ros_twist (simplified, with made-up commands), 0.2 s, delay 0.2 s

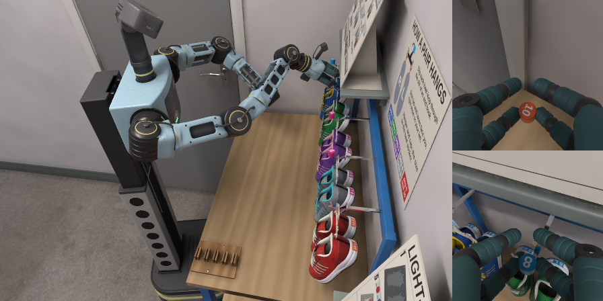R 702 118 1184, 82 15 -55, 18 -98 0, 12, tips 19 -14 131, 19 14 131, -19 15 131, -19 -15 131. L 427 426 915, -22 80 -56, 96 27 0, 11, tips 18 14 131, 19 -14 131, -19 -15 131, -19 15 131. Base. Camera 358 -936 1835, -7 74 -67, 99 -2 -12

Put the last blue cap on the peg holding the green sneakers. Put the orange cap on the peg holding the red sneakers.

right_twist: {linear: {x: 0.001, y: 0.001, z: -0.024}, angular: {x: 0.00, y: 0.00, z: 0.00}}
right_gripper: {position: 0.012}
right_thumb: {thumb_x: 0.000, thumb_y: 0.000, thumb_z: 0.000}
right_index: {index_x: 0.000, index_y: 0.000, index_z: 0.000}
right_middle: {middle_x: 0.000, middle_y: 0.000, middle_z: 0.000}
right_ring: {ring_x: 0.000, ring_y: 0.000, ring_z: 0.000}
left_twist: {linear: {x: 0.000, y: 0.000, z: 0.000}, angular: {x: 0.00, y: 0.00, z: 0.00}}
left_gripper: {position: 0.012}
left_thumb: {thumb_x: 0.000, thumb_y: 0.000, thumb_z: 0.000}
left_index: {index_x: 0.000, index_y: 0.000, index_z: 0.000}
left_middle: {middle_x: 0.000, middle_y: 0.000, middle_z: 0.000}
left_ring: {ring_x: 0.000, ring_y: 0.000, ring_z: 0.000}
cmd_vel: {linear: {x: 0.000, y: 0.000}, angular: {z: 0.00}}
